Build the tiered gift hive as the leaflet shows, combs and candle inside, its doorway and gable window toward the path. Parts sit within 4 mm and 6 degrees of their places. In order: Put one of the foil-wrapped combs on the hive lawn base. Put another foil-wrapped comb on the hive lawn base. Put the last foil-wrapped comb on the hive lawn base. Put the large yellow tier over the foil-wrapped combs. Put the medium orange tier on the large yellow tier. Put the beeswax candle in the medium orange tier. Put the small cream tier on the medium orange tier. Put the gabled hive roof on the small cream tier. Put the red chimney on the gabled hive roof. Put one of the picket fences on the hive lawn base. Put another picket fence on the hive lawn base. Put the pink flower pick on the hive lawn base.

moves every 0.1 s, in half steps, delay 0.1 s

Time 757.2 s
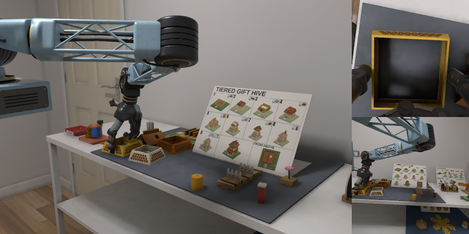C512 R448596581479596517559499580110t500431676i530587678m500564680r470475619e505498467

R513424506500524500500e500452487
R521424512500532500500e499452488
R532436517500536500500e498462490
R540450523500536500500e497466497
R547462526500536500500e497480501
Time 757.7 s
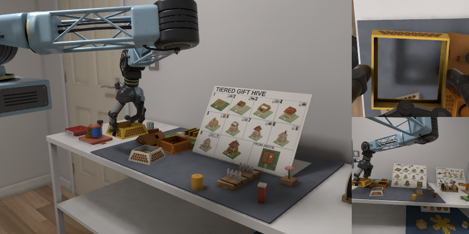C512 R454578585484596522579498561110t500431676i530587678m500564680r470475619e505486464

R556472530500538500500
R560484532500538500500
R561494535500538500500
R559500534501538498500
R560504532501538498500e500502515
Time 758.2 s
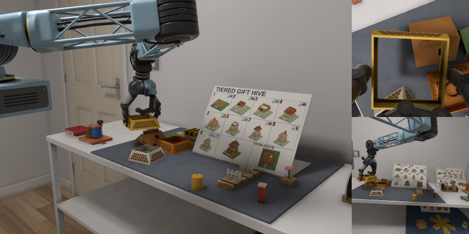C512 R469574593492596526595499531110t500431676i530587678m500564680r470475619e505483466

R560504532501536498500
R561504535501536498500
R561504535501538498500
R559506534501538498500
R560506532501538498500e498504528
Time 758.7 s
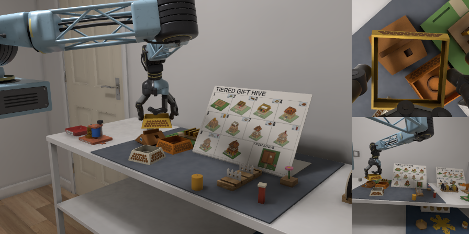C512 R484576601501596527600499502110t500431676i530587678m500564680r470475619e504483471

R560504532501538498500e498506528
R559504534503538499500e498510528
R560504537503536499500
R561506535501536498500
R561504535501538498500
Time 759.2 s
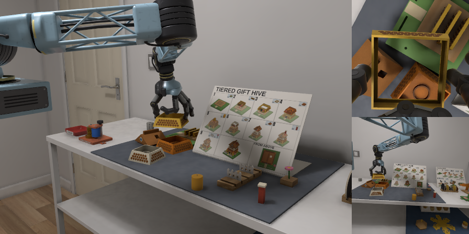C512 R501577610510596525594499466110t500431676i530587678m500564680r470475619e504484481

R559504534501538498500
R559506534501538498500e493510543
R561508535499536497500
R564512538499534497500
R567516537501530498500
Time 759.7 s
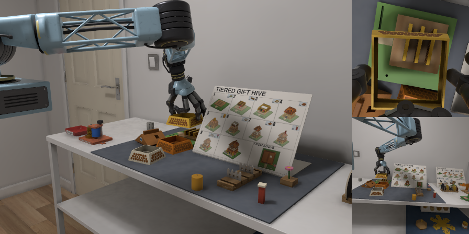C512 R516579618517596520580499440110t500431676i530587678m500564680r470475619e502486490

R549524527501520498500
R530528516
R510520507
R504508502501500498500
hold
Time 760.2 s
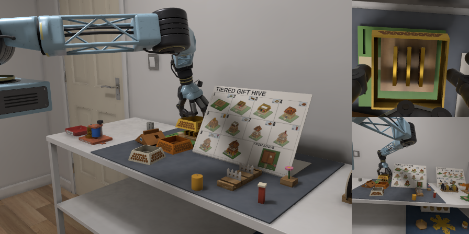C512 R525584623520596518572498431110t500431676i530587678m500564680r470475619e500490499

hold
R498512499
R496526500
R496536500e500524500
R497534501e500524500
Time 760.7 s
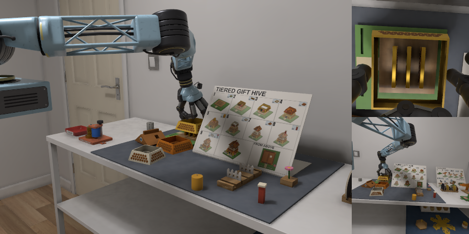C512 R525589623520596518572498431110t500431676i530587678m500564680r470475619e500492499

R500530500e501524503
R500524500e500512500
R500518500e499508502
R498512499e502504501
R498510499e502504501
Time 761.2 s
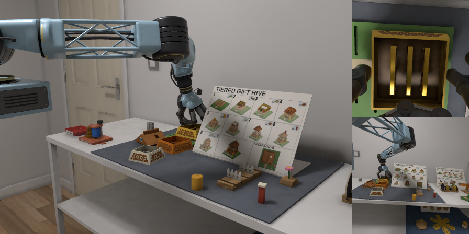C512 R525594623520596518572498431110t500431676i530587678m500564680r470475619e500496500

R498508499
R500504500
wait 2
R500500500t500494499i500508497m500507499
Rt500492499m500508499
Rt500491499i500508497m500508499
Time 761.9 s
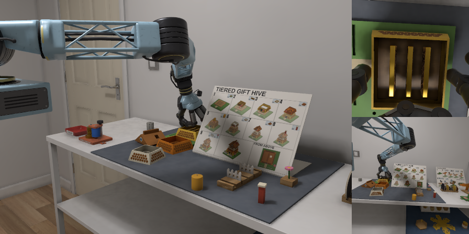C512 R524596623520596518572498431114t500429676i530590677m500566679r470475619e500497500

Rt500496500i500508497m500505500
Rt500498500i500508496
Rt500498500i500508496
Ri500507496m500499499
Rt500499501
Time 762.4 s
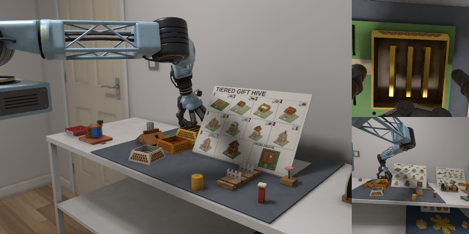C512 R524596623520596518572498431128t500422675i530602672m500573679r470475619e500497500

Rt500499501
hold
hold
R498480499i500501500
R490460498
R461446489502502496500i500501500
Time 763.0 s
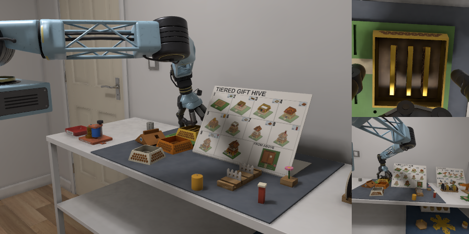C512 R524593623520596519572498431128t500421676i530606670m500572678r470475619e500496500

R430452481504504495500i500502499e507460470
R405464472504506495500i500503499e507464466
R400476463504506495500i500503499e506470468
R412484442504506495500i500503498e508472453
R436482420504506495500i500502498e511470433
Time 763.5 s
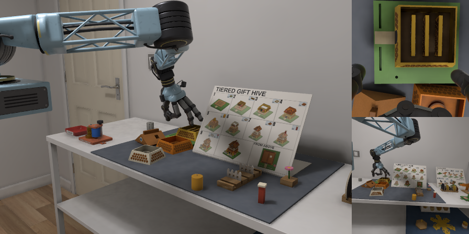C512 R502583615526594522569498427128t500421676i530610668m500572678r470475619e502485490

R471484396506506496500e512474411
R497492391504506495500e511476399
R512514398504506495500i500501500e508494400
R513538414503506497500i500500501e505514421
R509550447i500500501e505524452
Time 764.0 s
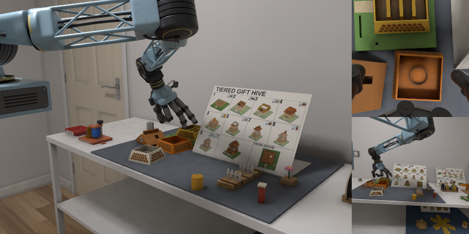C512 R500583591532592525565498424128t500421676i530612667m500572678r470475619e504480471

R504544478e503524484
R500530496498500499500i500500499
Ri500502498
Ri500502499
Ri500501500
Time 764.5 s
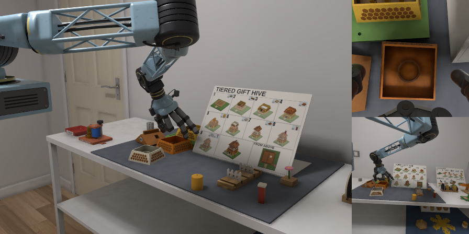C512 R501590587532591525564498423128t500421676i530612666m500572678r470475619e505485465

R500502500t500501500i500498501
R500510500i500502498
R498520499i500502498
R498530499i500499500
R498534499i500498502
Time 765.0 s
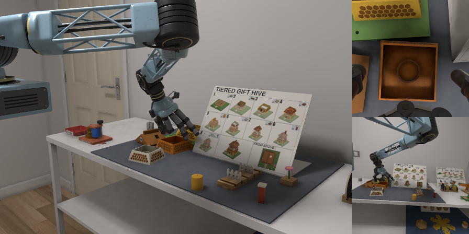C512 R500593586532591524564498423127t500422676i530614665m500572678r470475619e505486466

R500530500
R500522500e501518503
R500512500i500501499e501516498
Ri500503498
Ri500503498
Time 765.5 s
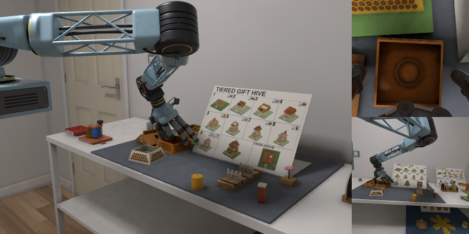C512 R500599586532591524564498423127t500422676i530613667m500572678r470475619e505491467

Ri500501499
Rt500508501i500502498m500493501
Rm500492501
Rt500508501i500499500m500492501
Rt500507500i500497502m500492501
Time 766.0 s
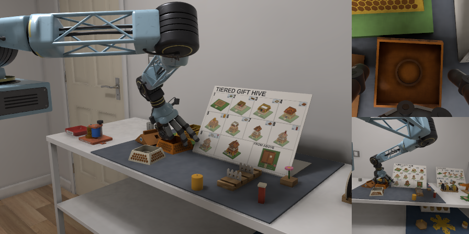C512 R500599586532591525564498423115t500427677i530617664m500566679r470475619e505491466

Rt500506500i500496503m500492501
Rt500506500i500497502m500492501
Rt500506499m500494500
Rm500496500
Rt500505499m500496500
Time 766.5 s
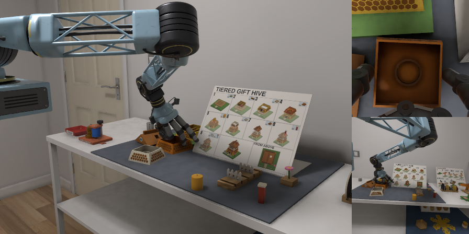C512 R500599586532591525564498423098t500436676i530611667m500557680r470475619e505491466

Rt500507499m500495500
Rt500508499
Rt500509499
hold
R500496500t500507501m500494500
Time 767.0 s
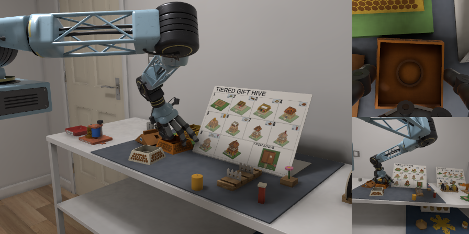C512 R500599586532591524564498423096t500440675i530611667m500559679r470475619e505491466

R499478502t500505502
R497456505
R497430521499498502500e497458512
R498418543499496502500e495454524
R497430573500494500500e494462552
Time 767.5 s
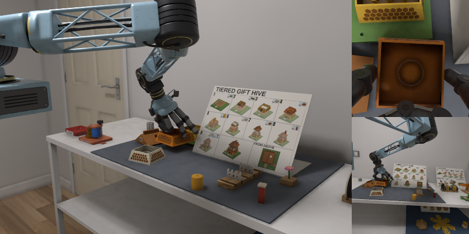C512 R500586591531592525565498424096t500440677i530611667m500560679r470475619e505483468

R495452597500494500500e492486580
R502472611500494500500e490500594
R518484609500494500500e489508587
R548492592502494501500e490512566
R577490571503494499500e493514545
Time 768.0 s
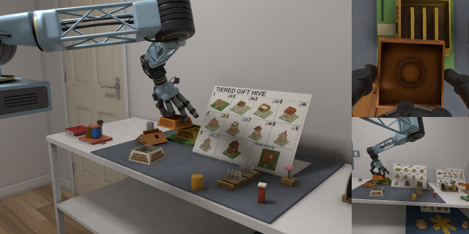C512 R502579614530592526569498427096t500440677i530611667m500560679r470475619e503482486

R599494543503494499500e498518519
R600500522503494499500e502522501
R578516507
R546526501
R520520500
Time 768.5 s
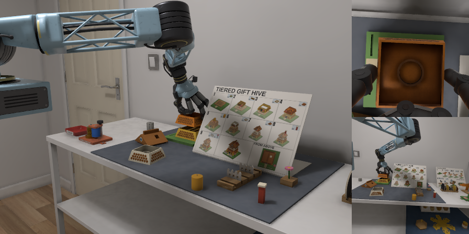C512 R524581623528592528572499430096t500440677i530611667m500560679r470475619e502487492

hold
hold
hold
R497506501
R495510502499500497500
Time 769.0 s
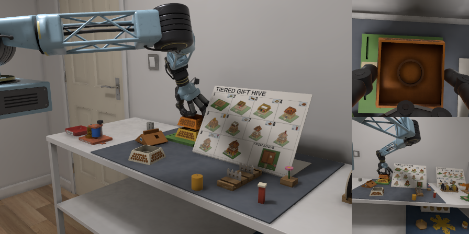C512 R524582623529592528572499430096t500440677i530611667m500560679r470475619e502488492

R495514502
R497514501498500499500
R500516500
R500516500
R500514500
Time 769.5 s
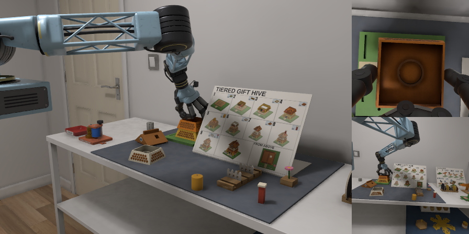C512 R524586623529592527572498430096t500440677i530611667m500560679r470475619e502490494

R500508500
R500504500
hold
hold
R500500500
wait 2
Rt500489498i500493504m500507499
Rm500508499
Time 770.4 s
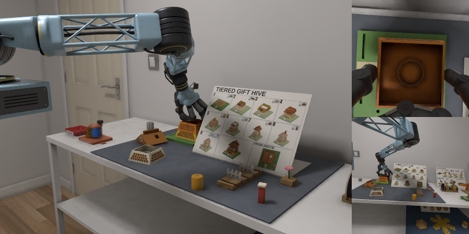C512 R524588623530592527572498430096t500440677i530611667m500560679r470475619e502490494

Rt500489498i500493504m500508499
Rt500493499i500492504
Rt500497501i500492504m500501500
Rt500499501i500493504m500499500
Ri500494503
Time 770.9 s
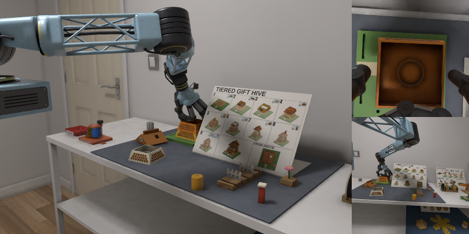C512 R524588623530592527572498430116t500429675i530600673m500568678r470475619e502490494

Ri500495503
Ri500494503
hold
hold
R498480499i500498501
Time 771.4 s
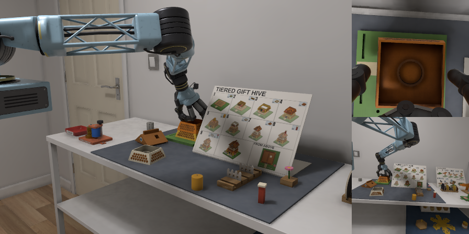C512 R524588623530592527572498430115t500429676i530592677m500567678r470475619e502490494

R495460497
R476442480t500501500e504464473
R455442459e506458459
R435458439e507462446
R423482429e507470442
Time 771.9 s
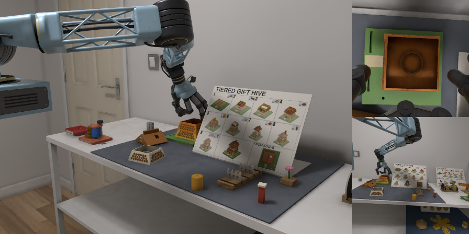C512 R518576618530591528572498430115t500429676i530591678m500567678r470475619e503481486

R419502423497504501500e506480443
R423506418497506501500e505482447
R427508414497508503500e504486449
R434508408497510503500e503486446
R443510403498512504500e502486439
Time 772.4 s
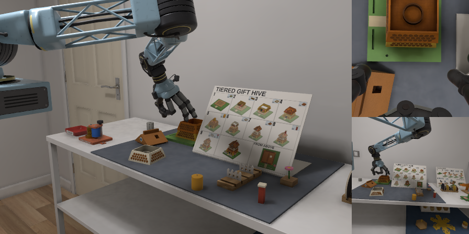C512 R500576600531592526569497428114t500429676i530591678m500567678r470475619e504478475

R451510396497512503500e500488432
R463508393497512503500e498490427
R473508391497512503500e496488417
R486508388497512503500e493488411
R495508386497510503500e488488402
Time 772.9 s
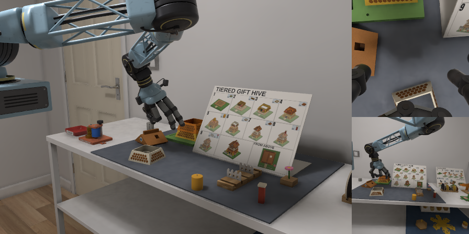C512 R488578571532592522561498421114t500429676i530591678m500567678r470475619e503474452

R508508387497512503500e483488402
R518508389497512503500e479488398
R526506391497512503500e472486397
R532506392497512503500e467484395
R538506394497512501500e463486399
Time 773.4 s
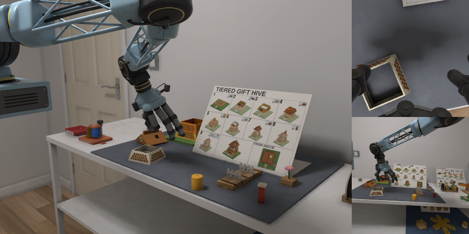C512 R491580543532593517553497415114t500429676i530591678m500567678r470475619e497471425

R543506397497512501500e458482399
R547506398497510501500e454482404
R550504400498512504500e450482409
R550504400498512504500e447482414
R550504400497512501500e446482420
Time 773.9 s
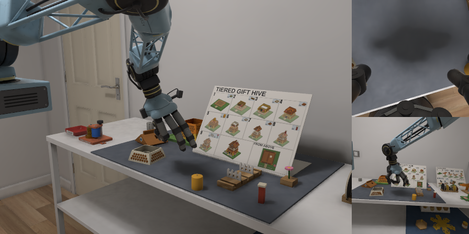C512 R503581516532594513544497410114t500429676i530591678m500567678r470475619e484467401

R550504400497510501500e446482427
R550506402499510502500e445486433
R548512405499510502500e450494437
R542520414e457500449
R529530441498504499500e476512467
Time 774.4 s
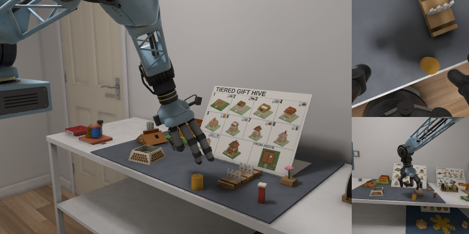C512 R515583491531595509536497407114t500429676i530591678m500567678r470475619e471465383

R517534468
R506522492
R501508498
R497500501
hold
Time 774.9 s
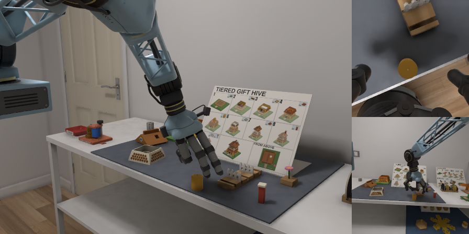C512 R519589485532595508535496406114t500429676i530591678m500567678r470475619e470467382

hold
hold
Rt500513502m500492501
hold
Rt500513501m500492501
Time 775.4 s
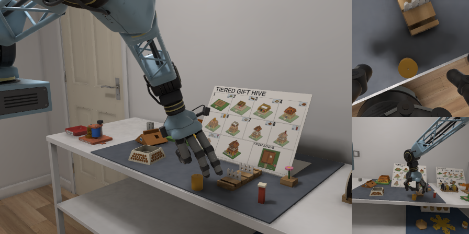C512 R519589485532595508535496406102t500436677i530591678m500562679r470475619e470467382

Rt500513501m500492501
Rt500513500m500492500
Rt500513500m500492500
Rt500511499m500492500
Rt500508499m500492500
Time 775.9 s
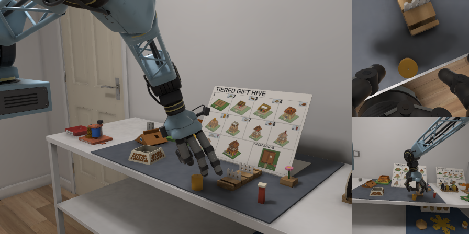C512 R519589485532595508535496406077t500452678i530591678m500552679r470475619e470467382

Rt500506499m500492500
Rm500492500
Rt500502499m500494499
Rm500495499
R500502500
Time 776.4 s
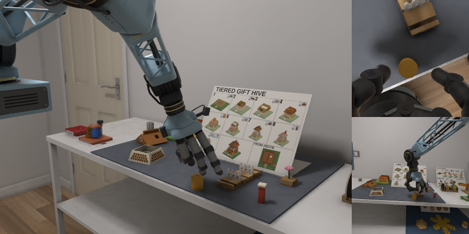C512 R519589485532595508535496406058t500459676i530591678m500541679r470475619e470467382

R502510501
R503520503
R503532503501500503500
R501536503e510532502
R500534500e507532499
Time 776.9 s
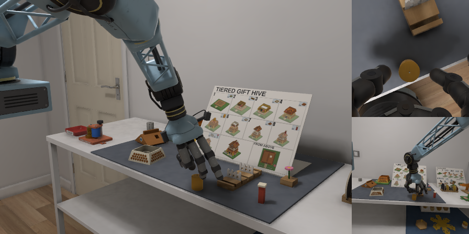C512 R519594485531595508535497406057t500459676i530591678m500539679r470475619e472470382

R498526499e506526501
Re504512502
R500504500
hold
hold
Rt500512500m500489500
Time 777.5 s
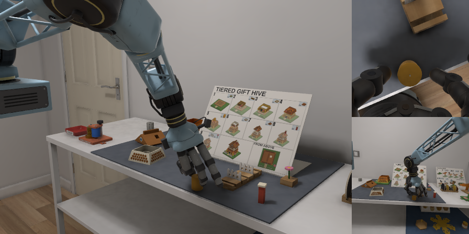C512 R519598485531595508535497406057t500459676i530591678m500539679r470475619e473475382

Rm500491501
Rm500491501
Rm500490500
Rm500489500
Rm500488499
